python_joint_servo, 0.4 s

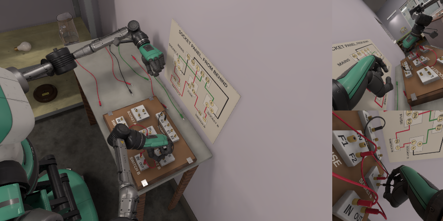R joints 122 43 -111 121 39 -93 61, 560 -188 79, 23 -61 -76, 97 17 15, 0, tips 17 37 105, 20 55 107, 7 45 63, -10 43 56, -22 42 51. L joints 89 27 -41 46 119 -85 -70, 667 127 165, 5 -57 -82, -7 82 -57, 6, tips 17 -32 107, 18 -62 108, 6 -43 74, -10 -40 66, -22 -39 60. Torso joints 152. Base. Camera 313 -462 900, 35 46 -82, 87 -48 10
right.servo_j([2.130, 0.748, -1.945, 2.120, 0.685, -1.617, 1.065])
right.gripper.move(0.000)
right.move_thumb(0.017, 0.037, 0.105)
right.move_index(0.020, 0.055, 0.107)
right.move_middle(0.007, 0.045, 0.063)
right.move_ring(-0.010, 0.043, 0.056)
right.move_little(-0.022, 0.042, 0.051)
left.servo_j([1.550, 0.472, -0.719, 0.798, 2.073, -1.491, -1.226])
left.gripper.move(0.006)
left.move_thumb(0.017, -0.032, 0.107)
left.move_index(0.018, -0.062, 0.108)
left.move_middle(0.006, -0.043, 0.074)
left.move_ring(-0.010, -0.040, 0.066)
left.move_little(-0.022, -0.039, 0.060)
torso.move(0.152)
base.move(0.000, 0.000, 0.000)

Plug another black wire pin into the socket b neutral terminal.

right.servo_j([2.109, 0.747, -1.958, 2.119, 0.661, -1.611, 1.080])
right.move_thumb(0.019, 0.048, 0.100)
right.move_index(0.021, 0.044, 0.101)
right.move_little(-0.021, 0.041, 0.051)
left.servo_j([1.551, 0.470, -0.720, 0.796, 2.072, -1.491, -1.226])
left.move_middle(0.007, -0.044, 0.074)
left.move_ring(-0.010, -0.040, 0.067)
